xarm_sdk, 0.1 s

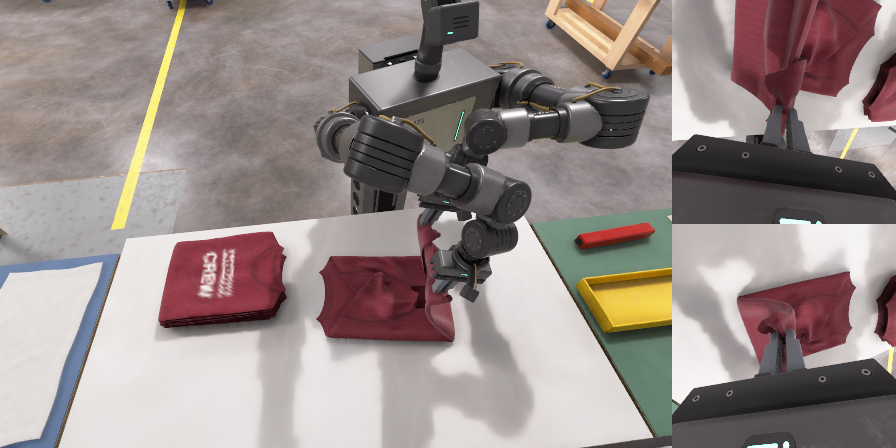R 478 -185 233, -9 -20 -97, -40 -89 22, 8. L 298 -104 233, -10 -21 -97, -40 -89 23, 8. Base. Camera 728 -537 956, -57 23 -79, 40 91 -3
right.set_servo_cartesian([477.9, -184.8, 232.5, 167.1, 0.1, -24.3])
right.set_gripper_position(61)
left.set_servo_cartesian([297.9, -104.4, 232.8, 166.8, 0.1, -24.4])
left.set_gripper_position(65)
base.move(0.0, 0.0, 0.0)

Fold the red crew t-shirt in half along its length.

right.set_servo_cartesian([472.0, -196.3, 224.3, 166.4, -0.1, -24.2])
right.set_gripper_position(33)
left.set_servo_cartesian([292.6, -115.6, 224.8, 166.1, 0.0, -24.4])
left.set_gripper_position(40)
